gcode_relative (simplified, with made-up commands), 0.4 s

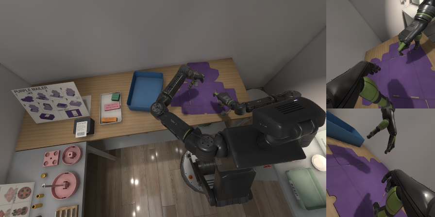R 424 -35 79, 32 11 -94, 89 31 34, 40, tips 14 9 116, 15 84 117, 6 43 75, -10 40 66, -22 39 60. L 534 112 171, -1 1 -100, -35 94 1, 95, tips 15 8 124, 21 -102 125, 4 -102 125, -12 -102 122, -28 -101 104. Base. Camera -62 403 1130, 41 -3 -91, -14 -99 -3

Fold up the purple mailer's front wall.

T1 G91 G1 X0.1 Y-0.9 Z-0.1
T2 G91 G1 X2.4 Y-18.5 Z-51.0 A-0.3 B-0.3 C-14.9 S94.7
